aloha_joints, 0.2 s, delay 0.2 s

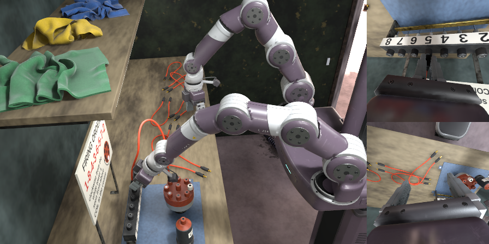R joints 10 29 -5 116 0 40 -31, 424 -256 1106, 1 0 -100, -35 94 0, 94. L joints -17 54 19 64 13 7 -15, 660 -5 993, 56 -20 -80, 34 94 0, 14. Torso joints 815. Base. Camera 465 798 1831, 1 -81 -58, -100 4 -6
[-0.301, 0.945, 0.335, 1.108, 0.228, 0.124, -0.264, 0.14, 0.181, 0.498, -0.095, 2.029, 0.002, 0.705, -0.536, 1.00, 0.815, 0.000, 0.000, 0.000]

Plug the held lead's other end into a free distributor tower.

[-0.302, 0.951, 0.322, 1.120, 0.186, 0.129, -0.224, 0.00, 0.180, 0.499, -0.097, 2.025, 0.002, 0.711, -0.536, 1.00, 0.814, 0.000, 0.000, 0.000]
